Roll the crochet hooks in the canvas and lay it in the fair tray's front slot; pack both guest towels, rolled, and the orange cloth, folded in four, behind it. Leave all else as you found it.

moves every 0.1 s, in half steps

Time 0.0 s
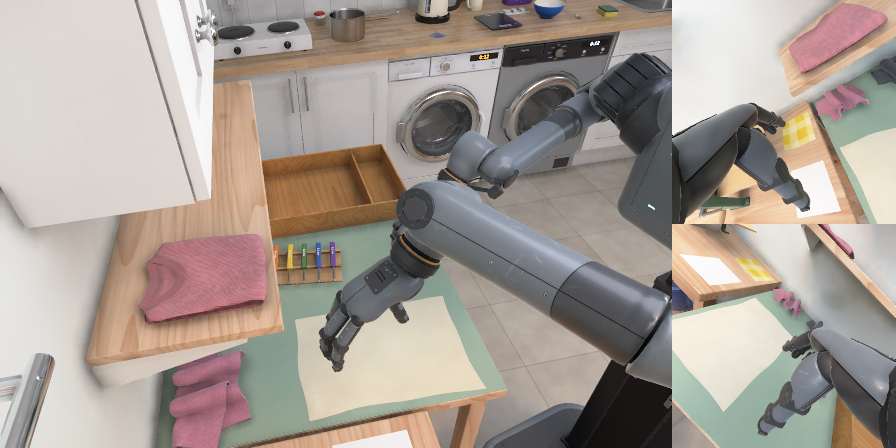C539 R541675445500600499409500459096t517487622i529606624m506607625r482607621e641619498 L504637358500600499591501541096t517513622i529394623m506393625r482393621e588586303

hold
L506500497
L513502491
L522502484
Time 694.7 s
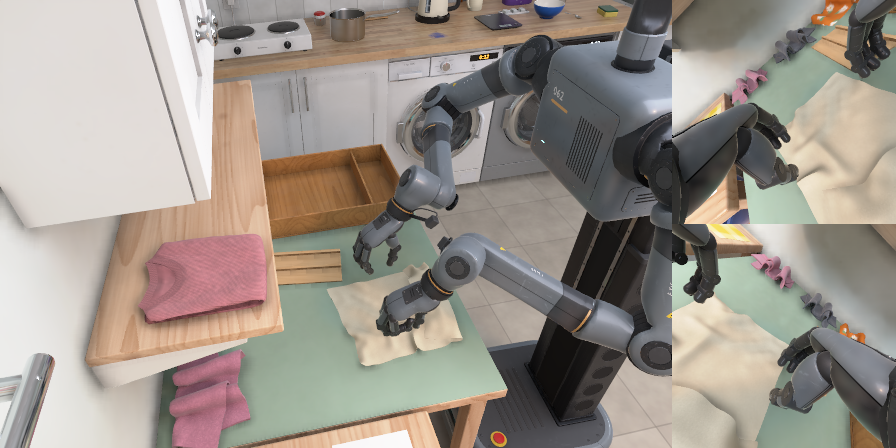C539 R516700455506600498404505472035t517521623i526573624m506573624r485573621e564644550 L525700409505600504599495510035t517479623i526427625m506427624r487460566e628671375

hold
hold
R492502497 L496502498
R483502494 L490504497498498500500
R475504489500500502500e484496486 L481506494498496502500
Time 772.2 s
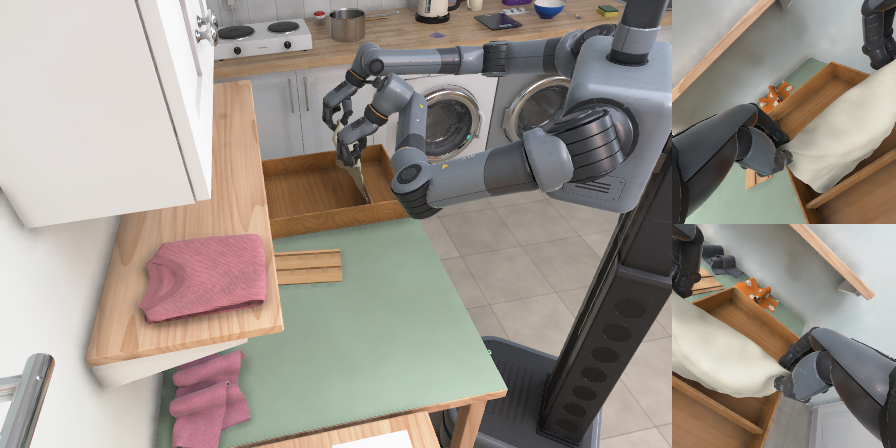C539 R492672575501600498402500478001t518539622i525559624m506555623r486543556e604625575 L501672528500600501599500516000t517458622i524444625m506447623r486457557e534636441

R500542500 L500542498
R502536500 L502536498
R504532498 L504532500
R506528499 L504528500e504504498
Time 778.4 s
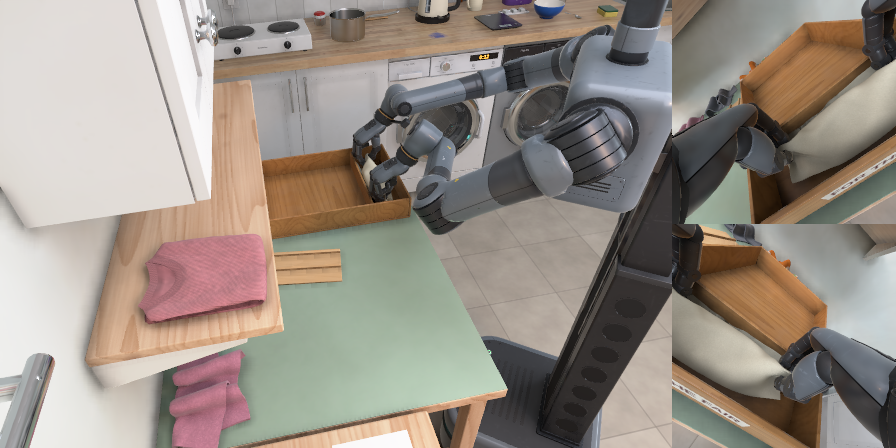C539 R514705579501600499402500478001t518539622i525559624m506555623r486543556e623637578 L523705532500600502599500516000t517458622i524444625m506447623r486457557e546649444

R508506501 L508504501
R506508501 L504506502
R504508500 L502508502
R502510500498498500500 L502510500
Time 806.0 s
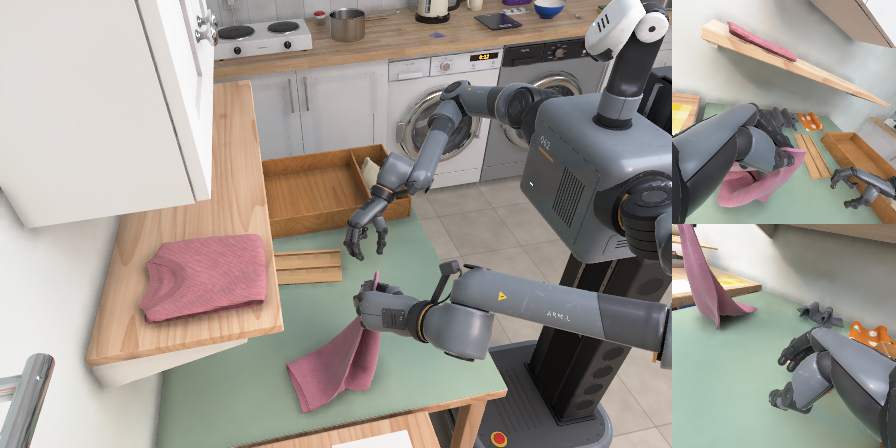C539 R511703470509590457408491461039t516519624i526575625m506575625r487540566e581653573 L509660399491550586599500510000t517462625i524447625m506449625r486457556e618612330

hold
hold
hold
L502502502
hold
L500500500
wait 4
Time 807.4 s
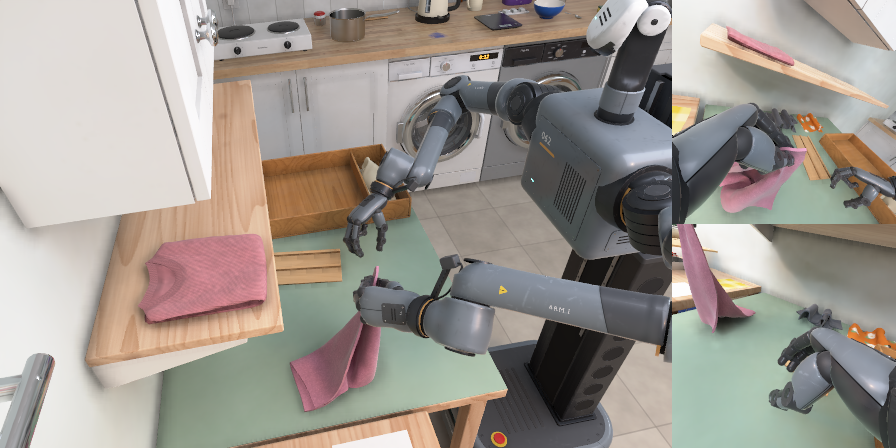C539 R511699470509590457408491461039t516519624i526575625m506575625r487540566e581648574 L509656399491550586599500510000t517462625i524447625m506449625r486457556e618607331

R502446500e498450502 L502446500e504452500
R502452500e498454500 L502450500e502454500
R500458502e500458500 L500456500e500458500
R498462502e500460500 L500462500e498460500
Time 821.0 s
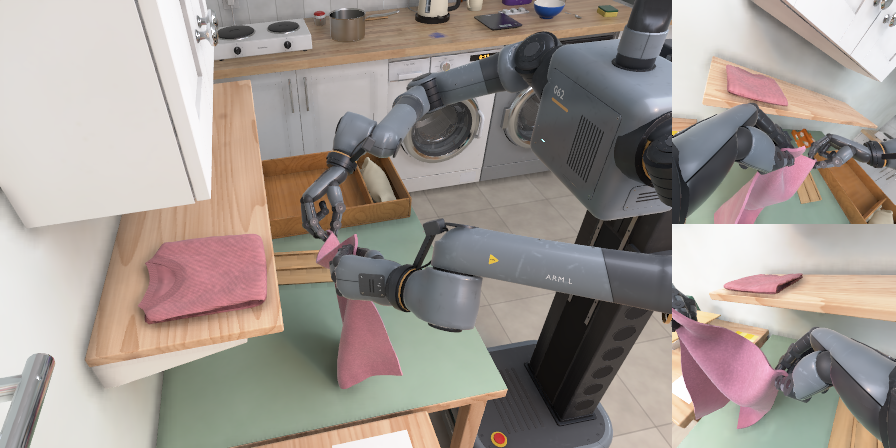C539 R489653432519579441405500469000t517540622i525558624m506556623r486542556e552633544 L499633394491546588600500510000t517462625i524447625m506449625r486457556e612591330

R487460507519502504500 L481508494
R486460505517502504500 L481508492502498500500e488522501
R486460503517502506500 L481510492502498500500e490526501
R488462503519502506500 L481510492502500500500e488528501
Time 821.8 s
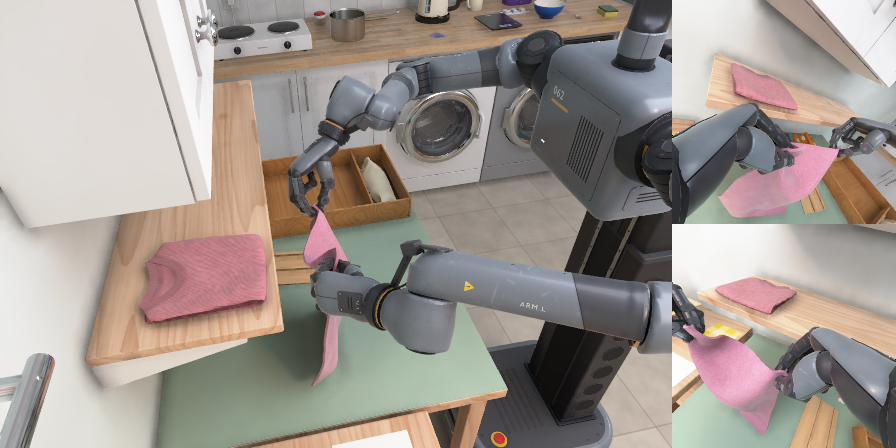C539 R483639434511592461404500472000t517540622i525558624m506556623r486542556e543620539 L492637391491543590600501510000t517462625i524447625m506449625r486457556e606600331

R494486499506502501500 L492504497
R496488498504502502500 L494502499e498514500
L496500498
hold
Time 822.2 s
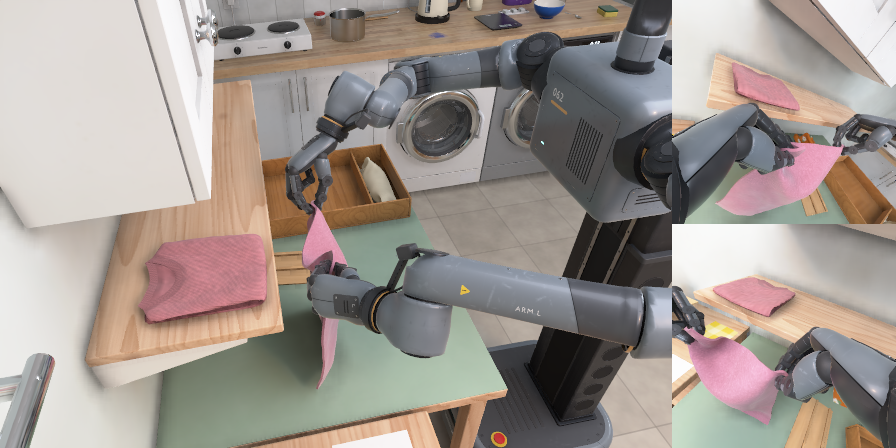C539 R482637434510593464404500473000t517540622i525558624m506556623r486542556e542619537 L490638391491543590599501510000t517462625i524447625m506449625r486457556e605603331

hold
hold
hold
hold
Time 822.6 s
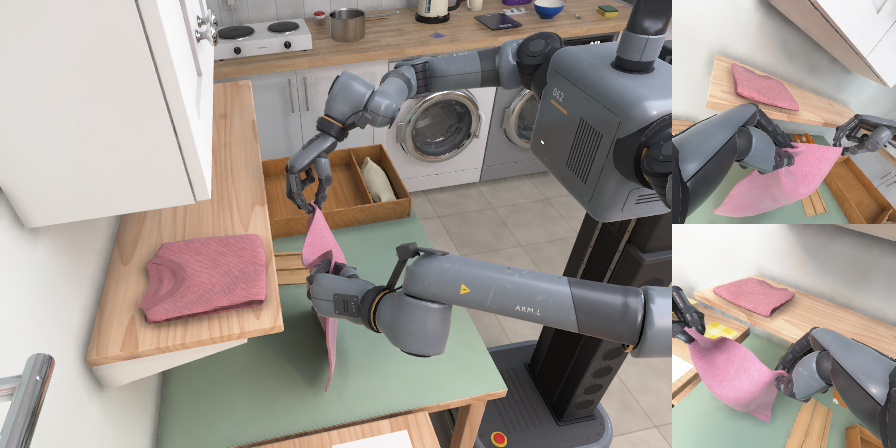C539 R482637434510593464404500473000t517540622i525558624m506556623r486542556e542619537 L490638391491543590599501510000t517462625i524447625m506449625r486457556e605603331

hold
hold
hold
hold
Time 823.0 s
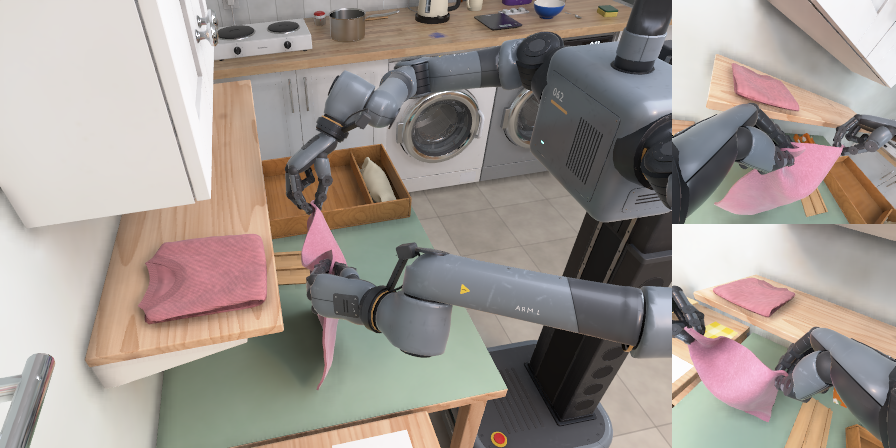C539 R482637434510593464404500473000t517540622i525558624m506556623r486542556e542619537 L490638391491543590599501510000t517462625i524447625m506449625r486457556e605603331

hold
hold
hold
hold
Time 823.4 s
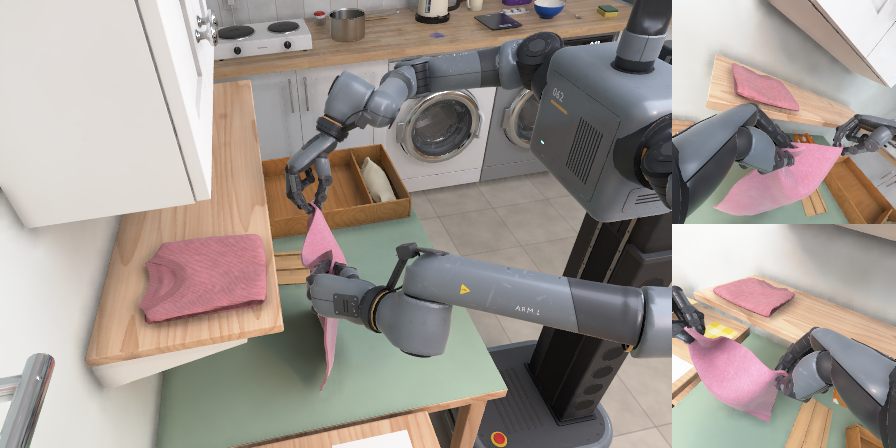C539 R482637434510593464404500473000t517540622i525558624m506556623r486542556e542619537 L490638391491543590599501510000t517462625i524447625m506449625r486457556e605603331

hold
hold
hold
R500502502 L502502500
R502504504 L502504500
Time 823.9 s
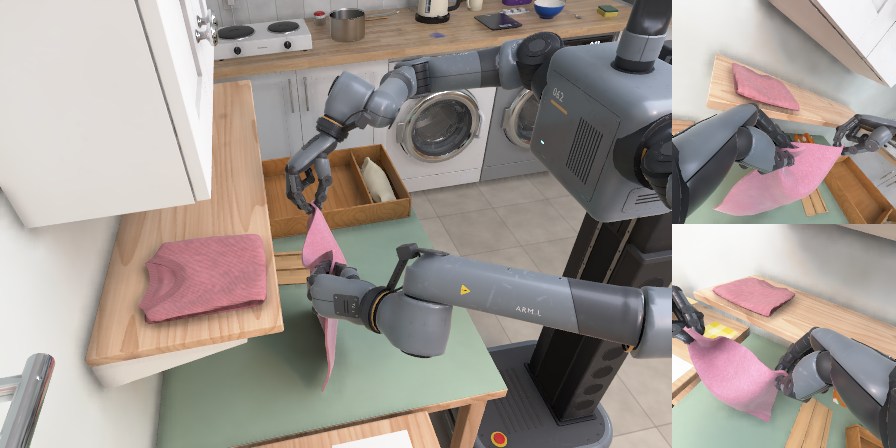C539 R482638434510593464404500473000t517540622i525558624m506556623r486542556e542619537 L491638391491543590599501510000t517462625i524447625m506449625r486457556e605603331

R503508506502500502500 L502506502498500498500
R503510508 L504510502496500498500
R505514510500500502500 L506512503494500499500
R507516511500500504500 L508518503494500499500
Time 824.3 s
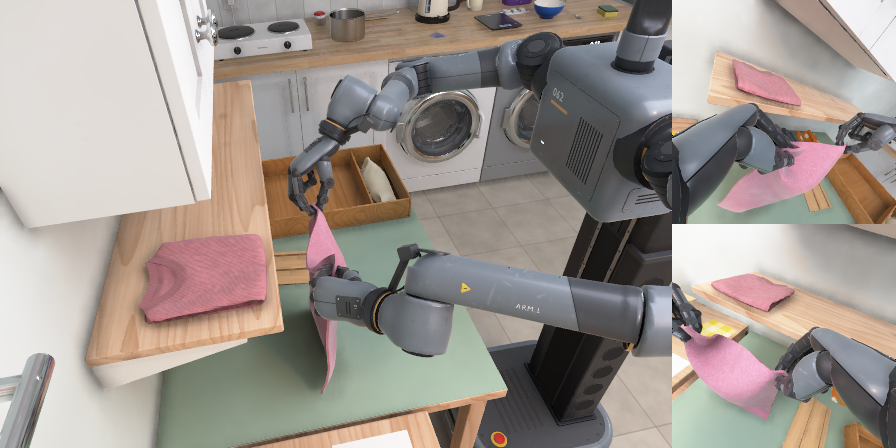C539 R483640436509593465404499473000t517540622i525558624m506556623r486542556e543620538 L491641391491546588600500510000t517462625i524447625m506449625r486457556e605602331

R509520513500500504500 L511520505492500499500
R512526515502500504500 L515526505492500499500
R514530515503500506500 L517526504492500499500
R517530512503500506500 L519530506490500499500
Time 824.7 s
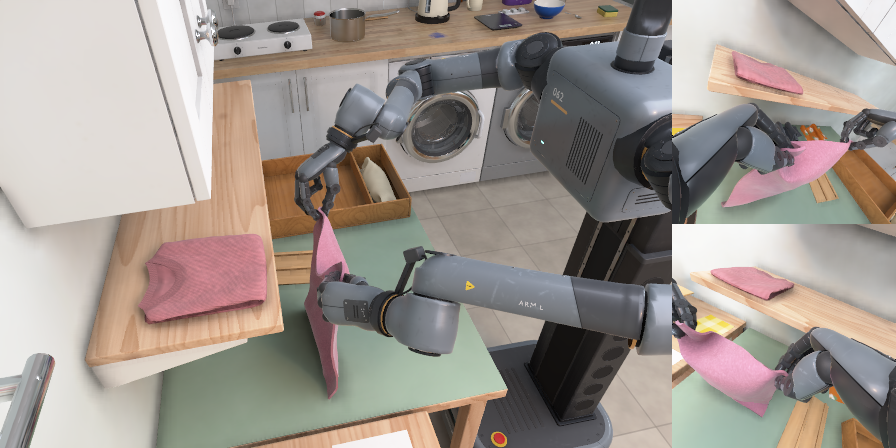C539 R486646439505594466404495473000t517540622i525558624m506556623r486542556e546623542 L495647392492551585600500510000t517462625i524447625m506449625r486457556e606601331

R521532512501498508500e518512522 L521530508490500503500
R523536512499498510500e523514526 L523532508493500507500
R530540513501500510500 L529536509493502507500
R535542512501500512500 L533540511491502507500
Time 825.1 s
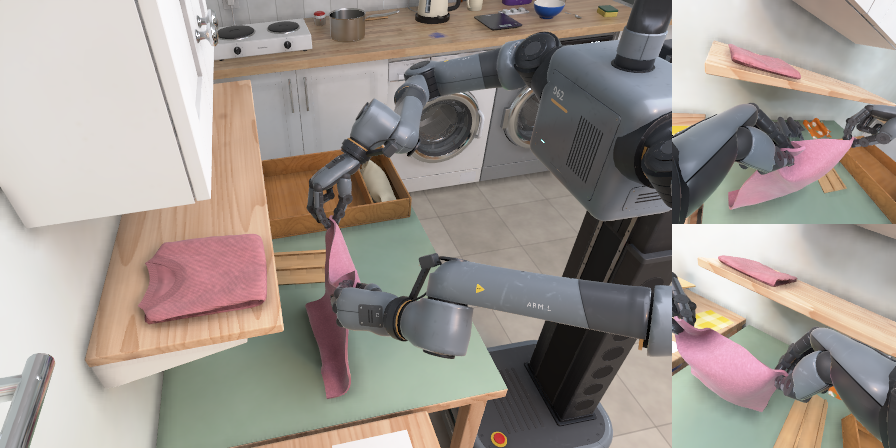C539 R491654442498594467405488472000t517541622i525558624m506556623r486542556e550626547 L500654394490556582599505509000t517462625i524447625m506449625r486457556e609600330

R540542514499498512500 L535542510491500507500
R544546514499498512500 L539546512493500507500
R544548514501498512500 L544546514493502507500
R546548513501498510500 L544546514493502507500
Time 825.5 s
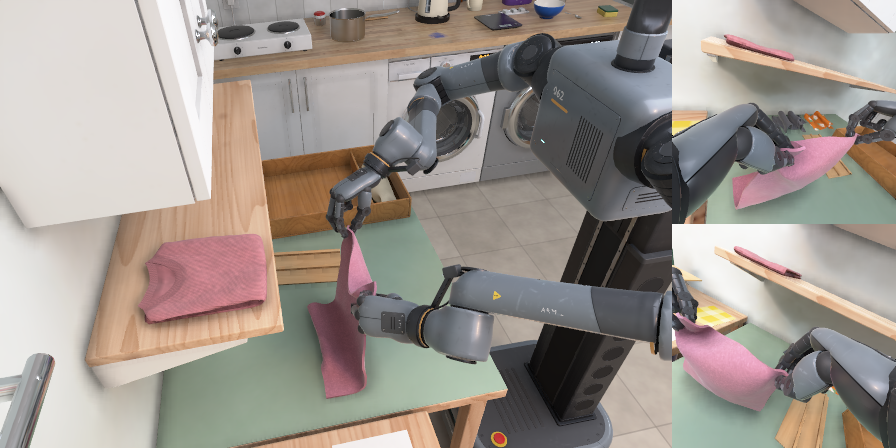C539 R500664445490594467407479471000t517541622i525559624m506556623r486542556e558633553 L509665396487561578599511508000t517462625i524447625m506449625r486457556e613601329

R548548513501498510500 L544546514493502507500
R548548513501500512500 L544546516493502507500
R548548513499500512500 L546546515491502507500
R548548513499498512500e546526517 L544544514491502507500
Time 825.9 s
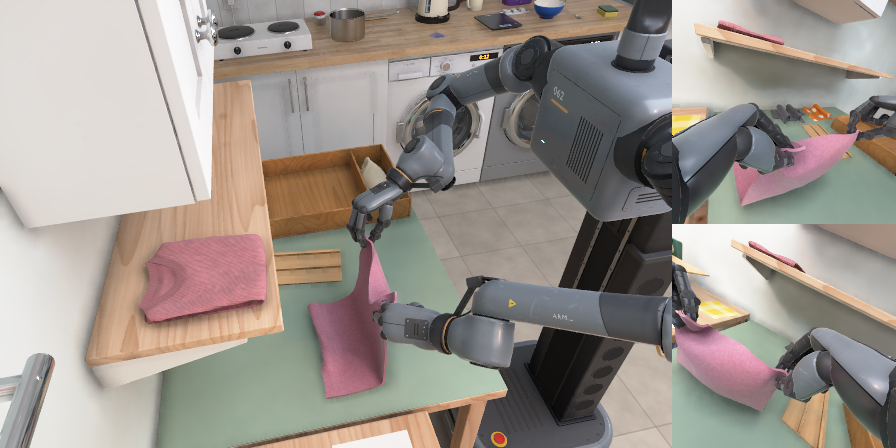C539 R510675447482592466409471470000t517541622i525559625m506556623r486542556e568641557 L519675399485565574598517506000t517462625i524447625m506449625r486457556e615600329

R545544511501498512500e542520516 L539542512493500507500
R541542512501498512500 L539540512493500507500
R539542510499500510500 L537538510491502509500
R537540510499500510500 L537538510491500509500
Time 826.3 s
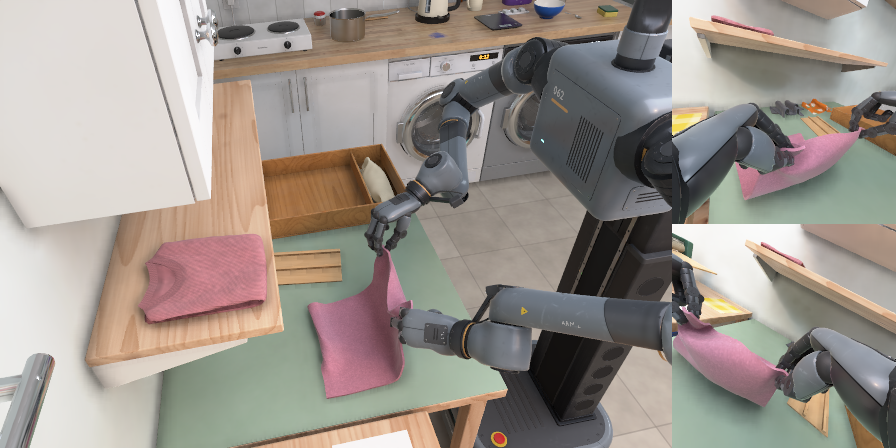C539 R519684450474591466412463470000t517541622i525559625m506556623r486542556e578646560 L527684401481569570597523504000t517462625i524447625m506449625r486457556e615601329

R539540510499500512500 L537538510493500509500
R539540510499500512500 L535538510493500509500
R539540510497500510500 L535538510493500509500
R537538510497500510500e541512508 L535536510493500509500
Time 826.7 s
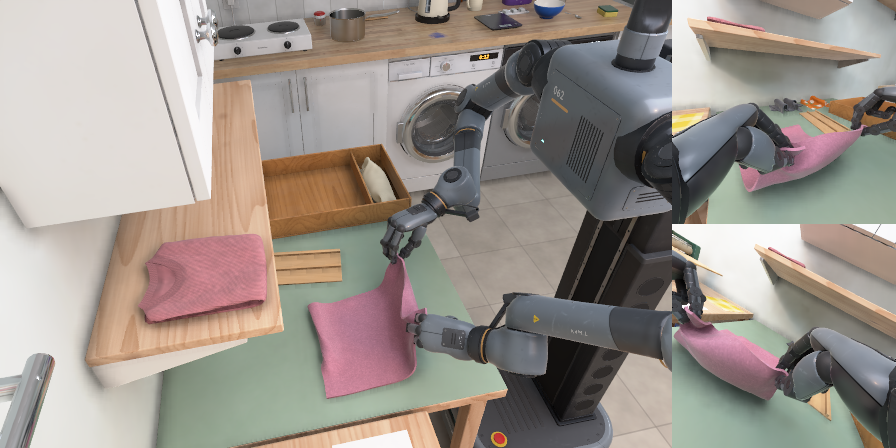C539 R528692452466587465415456471000t517541622i525559625m506556623r486542556e589651561 L535693403476571566595530503000t517462625i524447625m506449625r486457556e616605329

R535536510499498512500 L535536510491500509500
R535534508499498512500 L533534511491500509500
R535534508499500510500 L533532509493498509500
R535532508499500510500 L533528509493498509500
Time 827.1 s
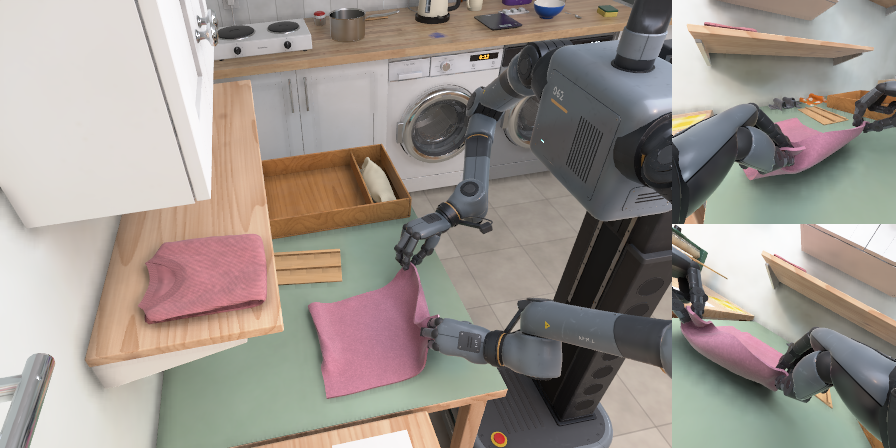C539 R535700454459584465420448470000t517541622i525559625m506556623r486542556e598653562 L542700405470573562593536502000t517461625i524447625m506449625r486457556e618610329

R533528507499500512500 L531524507493500509500
R531524505499500512500 L529522507493500509500
R529522505499500508500 L527520507495500509500
R529520505499500506500 L525518505495500507500
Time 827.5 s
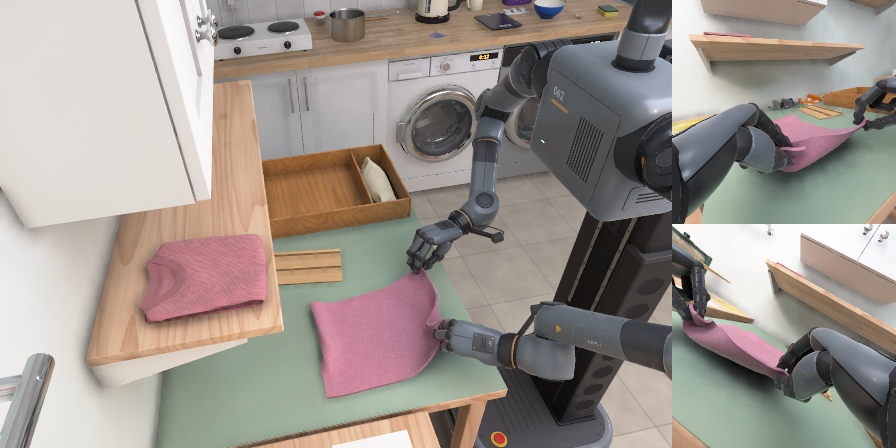C539 R542705455452580464424442471000t517541622i525559625m506556623r486542556e603654562 L548705407466574558591543500000t517461625i524447625m506449625r486457556e619614329

R527518505499500506500 L524516503
R525516505499502508500 L525514505498498502500
R521514504499502506500 L521510506498498504500
R518510502500500504500 L517508504496498504500
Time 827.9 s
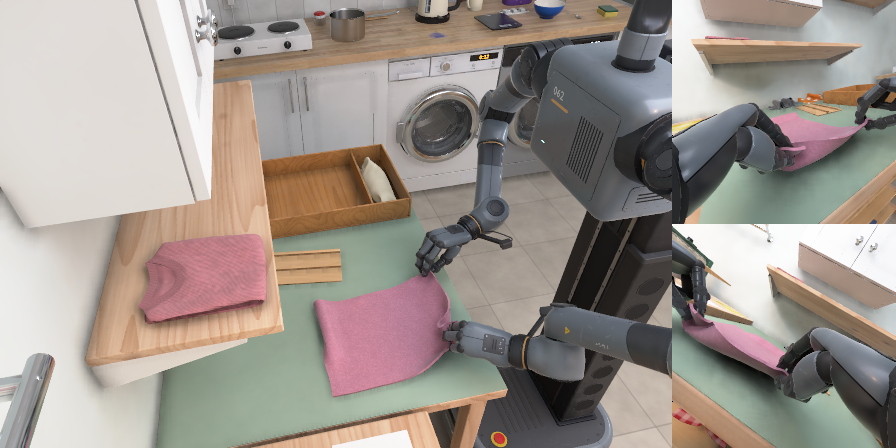C539 R547708456448577464427438472000t518541622i525559625m506556623r486542556e606655562 L553708407463574556589545500000t517461625i524447625m506449625r486457556e621617330

R514508503500500504500 L512506503
R512506503500502504500 L510504503
R508504501 L508502501498500500500
R506502501500500502500 L506502501498500502500
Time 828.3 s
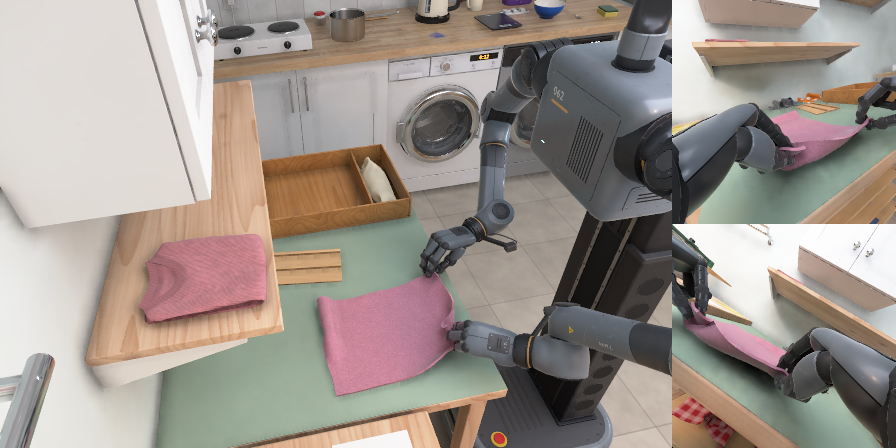C539 R549709456446576465428436472000t518541622i525559625m506556623r486542556e607655561 L555708408462575555589546499000t517461625i524447625m506449625r486457556e622617330

hold
hold
hold
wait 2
R500498500500500498500 L502498496500500498500
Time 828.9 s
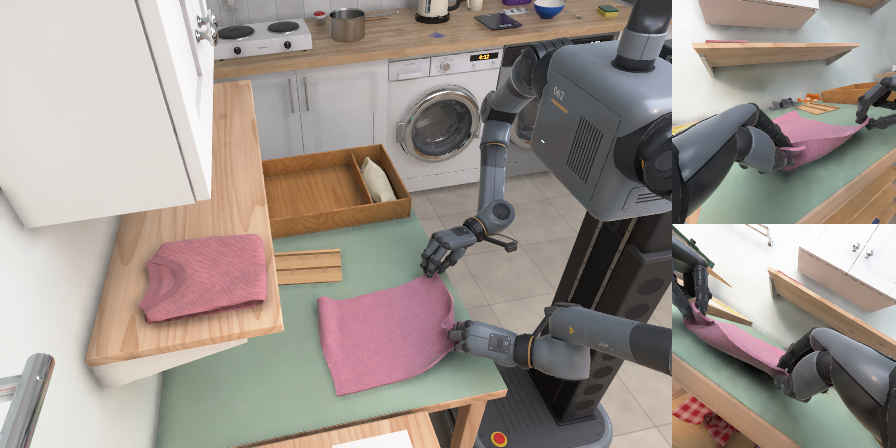C539 R549709457446576465428436472000t518541622i525559625m506556623r486542556e607655561 L555709408462574555589546499000t517461625i524447625m506449625r486457556e622618330

R500496500501500494500 L501498494502500496500
R498494500503502492500 L501498492501498494500
R498492498505502487500 L501496488501498492500
R498492496506502483500e500498502 L501494486503500490500
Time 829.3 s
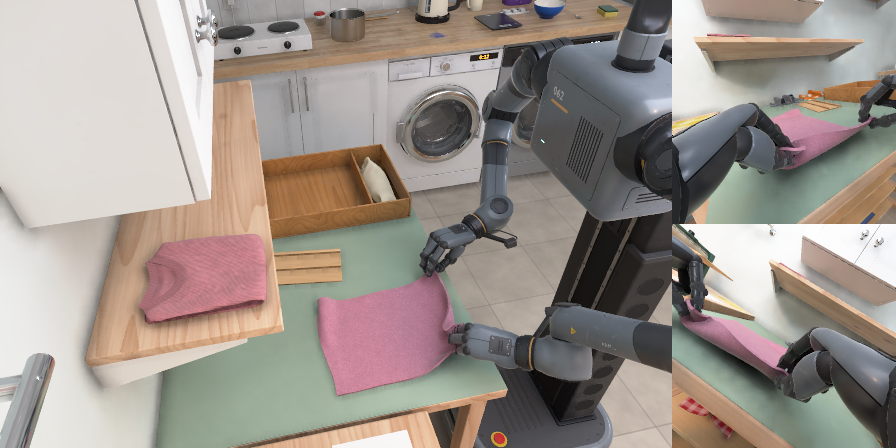C539 R549708456452581467423443471000t517541622i525559625m506556623r486542556e608655562 L555708406465576555591541501000t517461625i524447625m506449625r486457556e622615329

R498488496506502481500 L502494484503500488500
R496486496508502479500 L502494482503498486500
R494488497508502477500 L500494480502498484500
R494488497507504475500 L500494480502498482500
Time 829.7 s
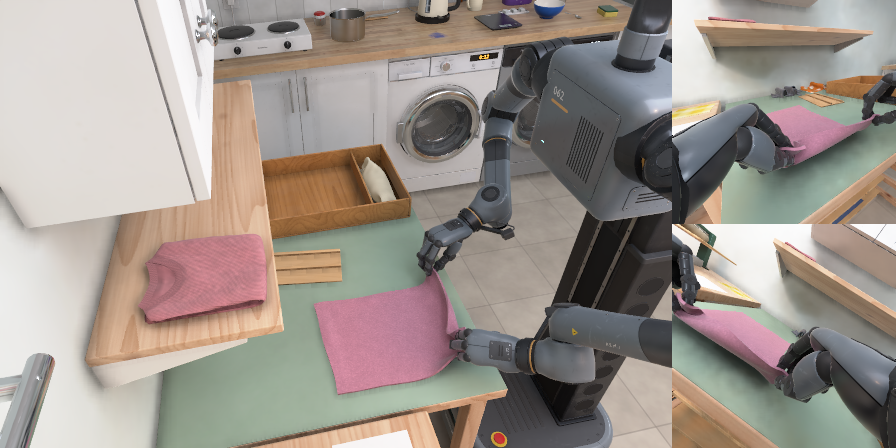C539 R548706456466590473414458470000t517541622i525559625m506556623r486542556e608655562 L556707402474578557595530503000t517461625i524447625m506449625r486457556e623610328

R494488497509504475500 L500492482504498481500
R494490497509502473500 L498492484504498481500
R492490497509502473500 L497494486502496480500
R487492495511504471500 L495496486501496474500
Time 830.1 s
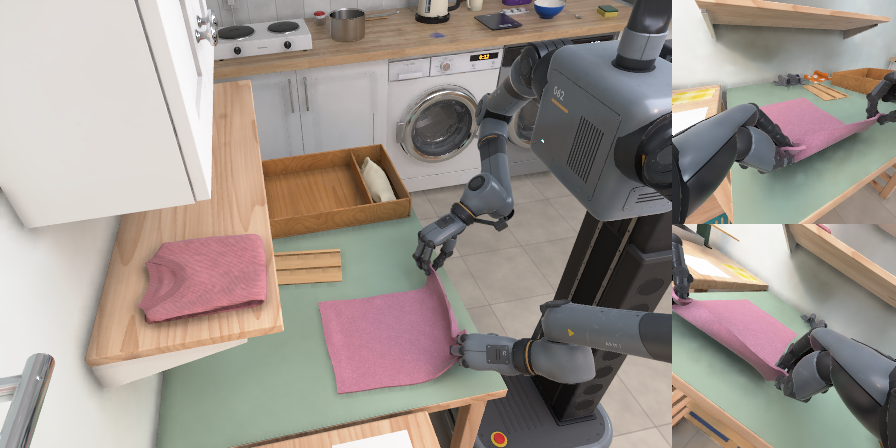C539 R547704455485597480407479469000t517541622i525559625m506556623r486542556e603656560 L556705399484580558599515506000t517461624i524447625m506449625r486457556e623604328

R483492496511504469500e452508481 L493496487501498472500
R479492494509504469500e448506479 L489494487501498472500
R477492494509506469500e447506475 L485494490503498470500
R477494496509504473500 L483494490501498472500
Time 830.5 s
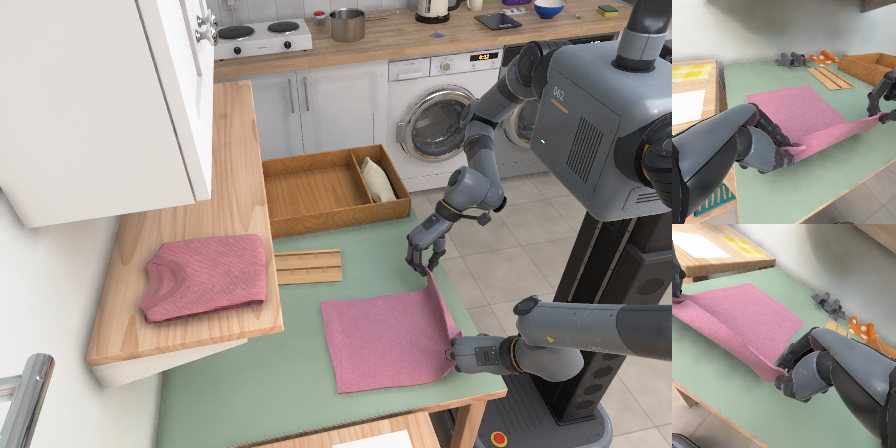C539 R545703453508599486404504471000t517541622i525559625m506556623r486542556e593658555 L554704397500580560599493508000t517461624i524447625m506449625r486457556e616597329

R476494497509504475500 L485494490501498474500
R474496497509504473500m500494498 L485498488499498474500
R472496497509504471500 L483500488499498472500
R471498495509506471500 L480500486499498470500
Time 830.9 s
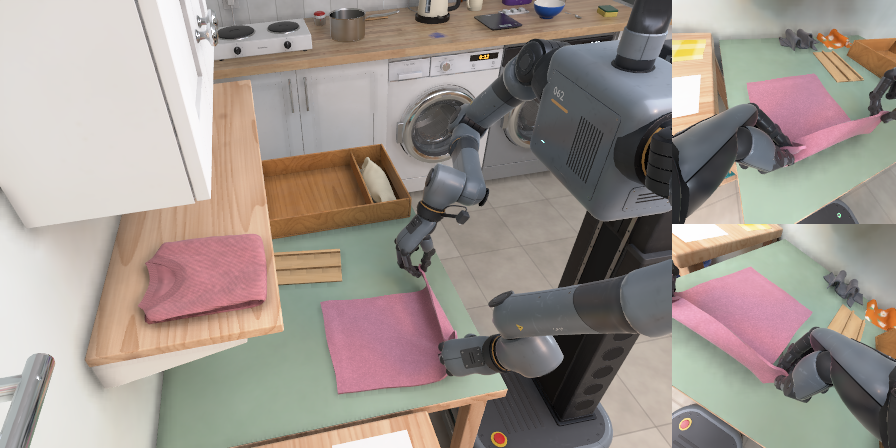C539 R540702452528596492407525473000t517541622i525558624m506556623r486542556e583659548 L551703396515577562596474510000t517461624i524447626m506450625r486457556e599586335

R473500495509506471500 L482502486499498470500
R474502497509506471500 L483504488499498470500
R474504497509506473500 L483504490499498470500
R474506499507504473500 L483504492499500472500
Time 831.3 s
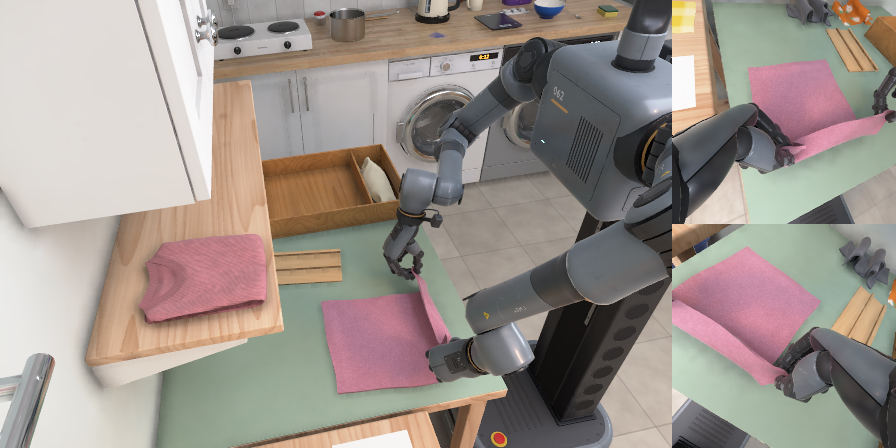C539 R537702451546589497413544478000t517541622i524558624m506555623r486542556e575659540 L547703395528572563589456511000t518461624i524447626m506450625r486457556e585578344

R474510499507504473500 L483506492499500472500
R474512499507506473500 L483508492499500472500m500509495e467498528
R474514497507506475500i499491497 L483508492499500472500e474510519
R476514497507506475500 L485510492499500474500e479516512
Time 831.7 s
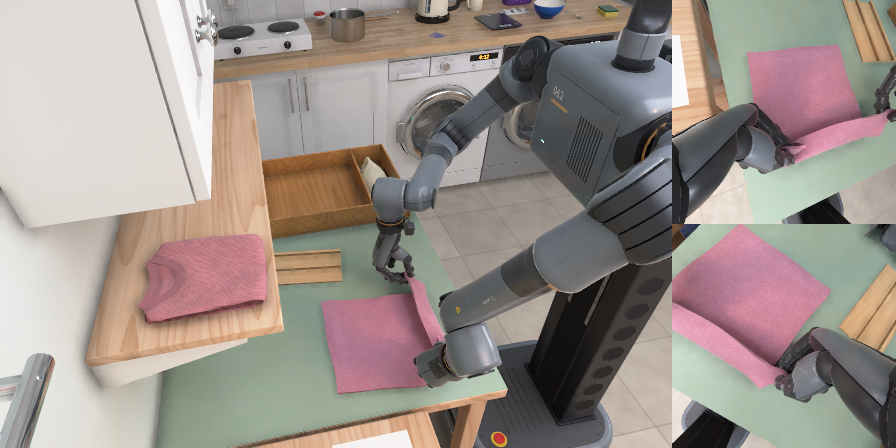C539 R532704449565576500425564483000t517541622i524558624m506555623r486542556e568659533 L544704394543563564576436512000t518461624i524447626m506450625r486457556e578579350

R478514498506506477500t502515494 L487510491500500476500e483522508
R482514502506504481500i499491497 L487510493500500480500e490520503
R484512502505504485500 L491510495498500482500e490522503
R486510501505504489500m500494497 L493508495499500486500
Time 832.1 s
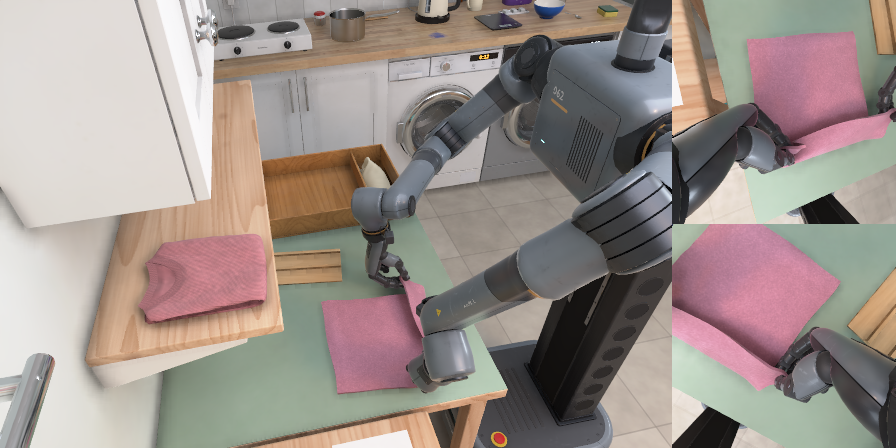C539 R529706448575566500435574486000t517540622i524557624m506555623r486542556e564657526 L541706393552556565565425512000t518461624i524447626m506450625r486457556e575583351

R488508503503504494500 L496506496499500490500
R492506505504504496500 L498504496
R494504505t502516494 L500502496500502498500
hold
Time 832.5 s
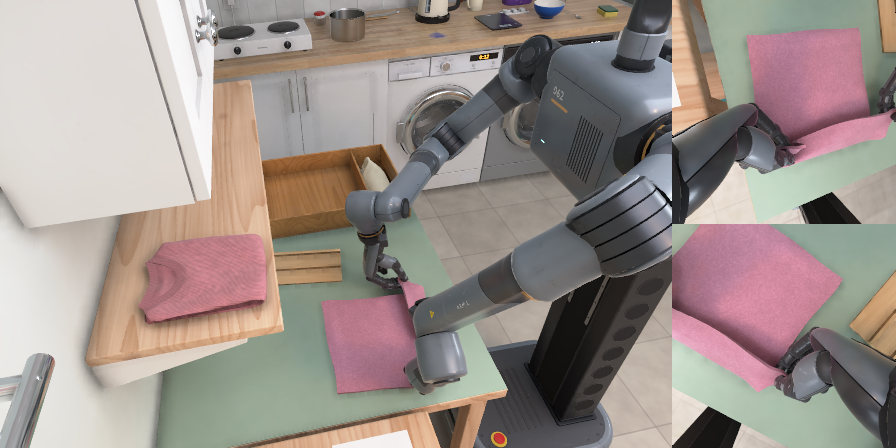C539 R529707448577563501437577487000t517541622i524557624m506555623r486542556e563657524 L541706393554554565563423512000t518461624i524447626m506450625r486457556e574585351

hold
Le505504493
hold
R496504502 Lt502477491
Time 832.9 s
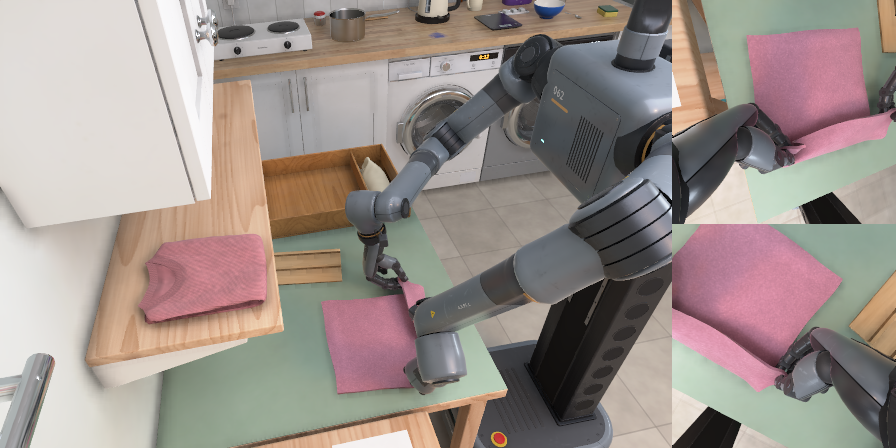C539 R529707448577563501437577487000t517541622i524558625m506555623r486542556e563657524 L541706393554554565563423512000t518461624i524447626m506450625r486457556e575585351

L500502496t501483493i499511496m500505496r500501502e507508491
R496504502 L498502496t500491497i500505498m500501498r500503506e509510489
R496504500 L499502494t499504499i501495499m500492500r500501507e507508491
L499502494t499499499i500499499m500497500r500502507e509506491
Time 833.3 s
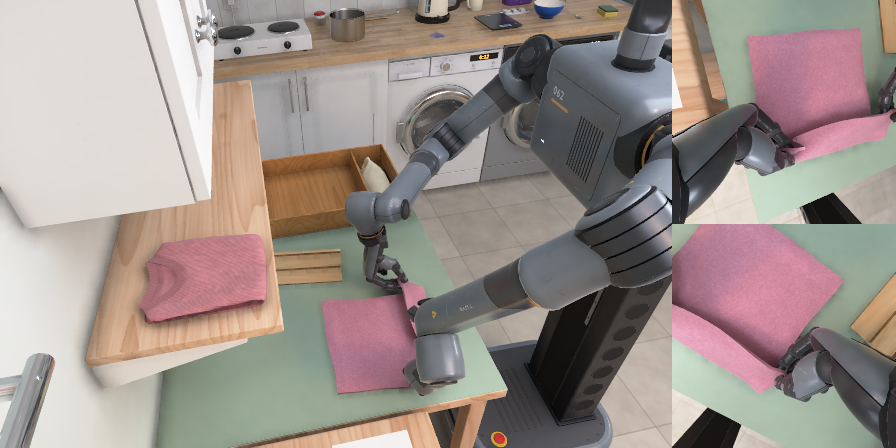C539 R528707448577564501437577488000t517541622i524558625m506555623r486542556e562657524 L540706392554554565563423512001t517463624i524444625m506445624r487459563e576586349

R498504498 L497502494t499504499i501495498m500492500r500501505e509506491
R500504496 L497500494t500503499i500497499m500497500e509506491
R500504496500500500500 L497500492t500508499i501492499m500493500e509506491
R500504496 L499500490500500502500t500504500i500496500m500498500e511508489
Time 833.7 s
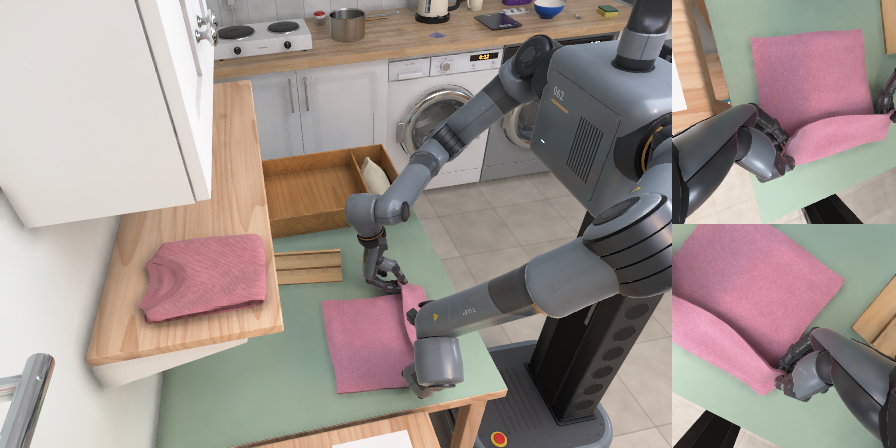C539 R528708447577564501437577488000t517541622i524558625m506555623r486542556e562657523 L540706391554554564563423512012t517468623i525439624m506439624r487460567e578588347

R499504494 L502498482497502506500t500507501i501493501m500493500e518502484
R499506494 L505494471495502511500t500504501i500496501m500496500e530498477
R499506494 L506490463495504515500t500507500i501493500m500493500e539496472
R499504494 L508488459493504515500t500502500i500498500m500498500e545492471
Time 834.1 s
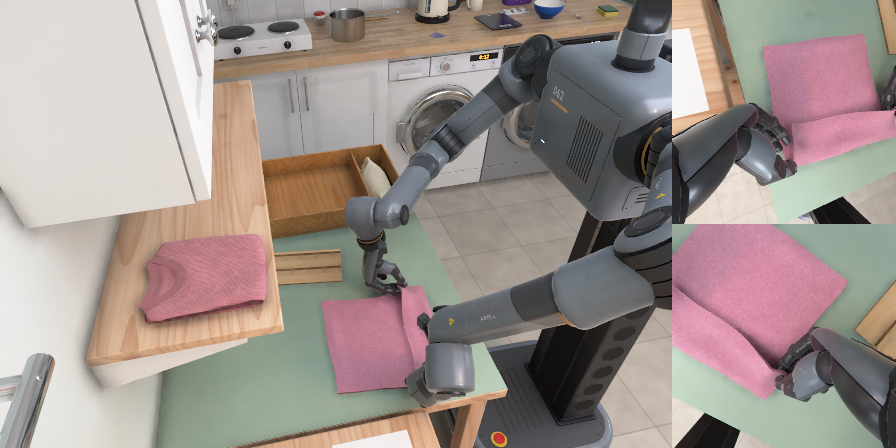C539 R528709446577564501437577488000t517541622i524558625m506555623r486542556e562657522 L540705384550561561570429513025t517474624i525432624m506433624r487460567e584588342

R499502494 L507488469492504517500t500505500i500495500m500495500e540488478
R500502498 L504488483492504521500t500503500i500498500m500497500e535480484
L506484495489504525500t500504500i500496500m500496500e529470491
L506480499487504528500i500498500e524460498
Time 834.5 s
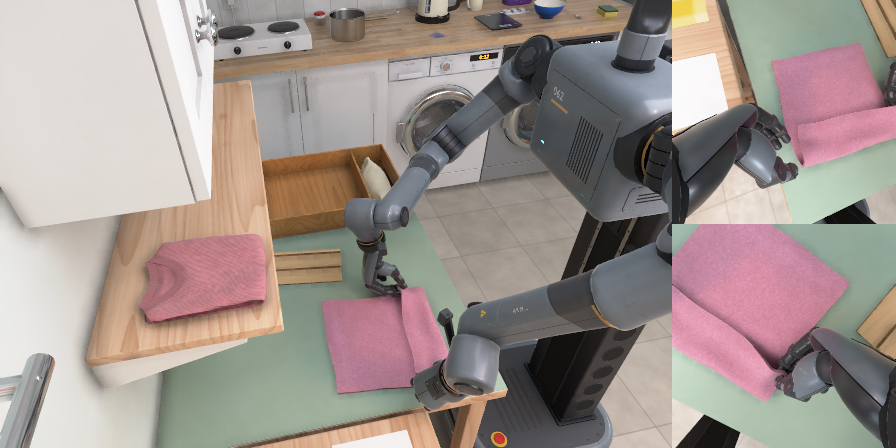C539 R528710445577564501437577488000t517541622i524558625m506555623r486542556e562657521 L541702380541573554581443516033t517478624i526428624m506429624r487460567e592583338

L506480501489504525500t500504500i500497500m500497500e522466498
R500500500 L511482507492506521500e533486489
L511484511494506519500t500501500i500499500m500499500e556512474
L513484509492504523500t500502500i500498500m500498500e583536463
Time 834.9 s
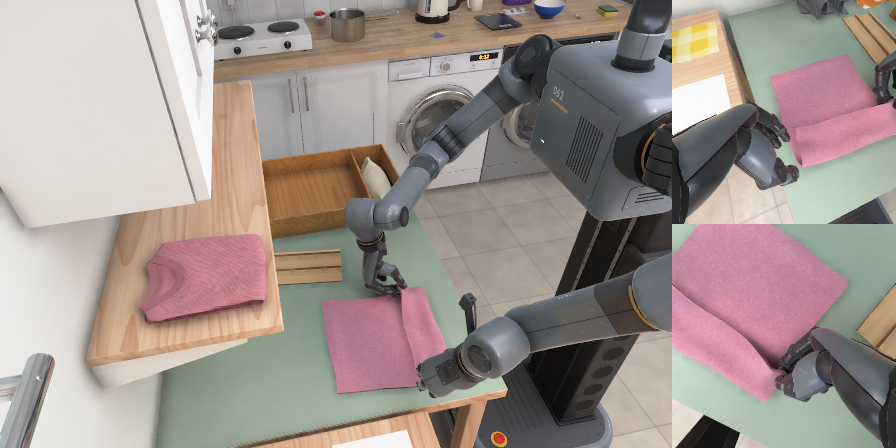C539 R528710445577564500437577488000t517541622i524558625m506555623r486542556e562657521 L543699382530582548589458516038t517480624i526426624m506426624r487460567e600580336

L513480505489504529500t500501500i500499500m500499500e597544464
L514476503487506531500t500503500i500498500m500497500e590540475
L514478503485506532500t500501500m500499500
L513486505487506531500t500503500i500497500m500497500
